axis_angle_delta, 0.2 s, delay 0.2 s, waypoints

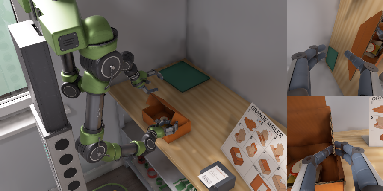R 467 -111 107, 100 3 -7, 3 -100 0, 0, tips 0 -10 144, 12 5 145, -12 5 146. L 443 13 305, 85 -4 -52, -51 -21 -83, 48, tips 0 33 145, 12 -32 147, -12 -32 146. Base. Camera -258 -1206 1296, 36 71 -60, 87 -49 -6

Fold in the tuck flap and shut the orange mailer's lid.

right position: 0.0 0.1 -0.1; rotation: -0.33 0.75 0.57 0.4; thumb: 0.0 1.5 -0.7; index: 0.0 -1.8 -0.9; middle: 0.0 -0.8 -0.4
left position: 0.0 0.2 -0.5; gripper: 4.8; thumb: 0.0 0.0 0.0; index: 0.0 0.0 0.0; middle: 0.0 0.0 0.0
base: 0.0 0.0 0.0
